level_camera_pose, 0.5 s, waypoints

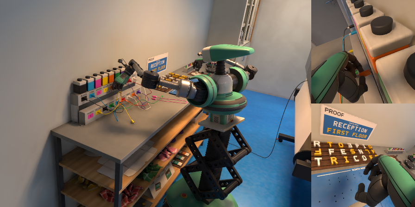R 389 533 2079, -25 96 8, -33 -17 93, 13, tips 18 27 106, 17 67 108, 6 43 74, -10 40 66, -21 39 60. L -232 616 1653, -32 94 15, 43 0 90, 0, tips 15 -38 105, 18 -59 108, 6 -45 63, -10 -43 56, -22 -42 51. Base. Camera 756, 4 39 92, 100 -9 0
R597633770475596508467483593013t500500500i500500500m500500500r500500500l500500500 L442654663468594515543500590000t500500500i500500500m500500500r500500500l500500500 B500500500

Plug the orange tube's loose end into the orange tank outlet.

R597634770475596508467483593013m501500500 L439654666469594512537500593000t507475481i506526481
